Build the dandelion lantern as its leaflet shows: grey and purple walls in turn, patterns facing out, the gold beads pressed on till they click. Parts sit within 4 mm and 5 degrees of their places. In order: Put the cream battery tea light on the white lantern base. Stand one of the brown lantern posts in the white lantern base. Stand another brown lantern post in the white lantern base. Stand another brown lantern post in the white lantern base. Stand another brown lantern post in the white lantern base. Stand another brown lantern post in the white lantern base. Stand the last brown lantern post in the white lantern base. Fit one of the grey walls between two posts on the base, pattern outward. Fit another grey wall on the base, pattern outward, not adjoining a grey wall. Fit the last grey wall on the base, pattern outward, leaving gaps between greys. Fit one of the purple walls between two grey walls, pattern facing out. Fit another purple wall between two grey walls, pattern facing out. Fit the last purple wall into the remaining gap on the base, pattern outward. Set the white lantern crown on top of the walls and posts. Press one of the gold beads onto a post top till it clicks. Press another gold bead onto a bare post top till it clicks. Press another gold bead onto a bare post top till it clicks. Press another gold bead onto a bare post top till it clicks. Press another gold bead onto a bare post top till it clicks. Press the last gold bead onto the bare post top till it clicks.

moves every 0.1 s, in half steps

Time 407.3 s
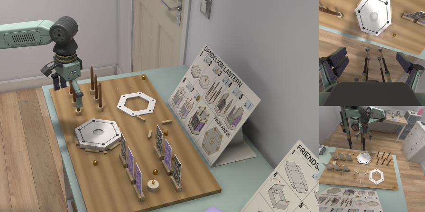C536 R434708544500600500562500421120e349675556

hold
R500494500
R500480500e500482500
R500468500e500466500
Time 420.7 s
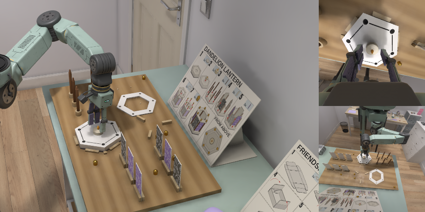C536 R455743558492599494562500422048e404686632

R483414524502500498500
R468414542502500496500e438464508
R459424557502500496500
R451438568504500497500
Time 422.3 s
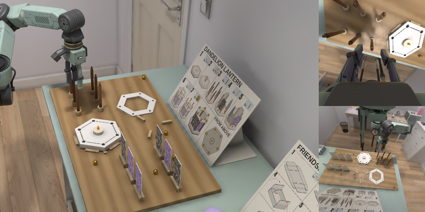C536 R431722591500600500562500422048e357684637

R502552500
R500546500
R500532500
R500518500
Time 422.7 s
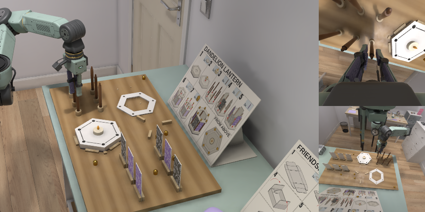C536 R431732591500600500562500422022e356689638

R500508500
hold
hold
R500500500500500500485
hold
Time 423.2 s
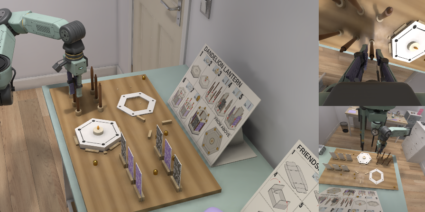C536 R431733591500600500562500422020e356689638

hold
hold
hold
hold
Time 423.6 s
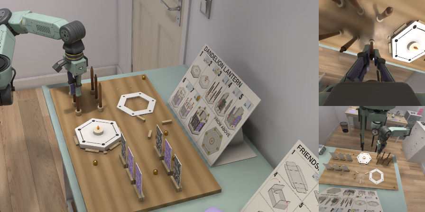C536 R431733591500600500562500422009e356689638

R500500500500500500497
R500500500500500500497
R500496500
R500478500
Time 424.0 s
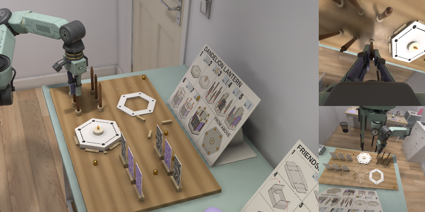C536 R431733591500600500562500422009e356689638

R500458496
R505446474
R510444451e538444487
R519458426e559436483
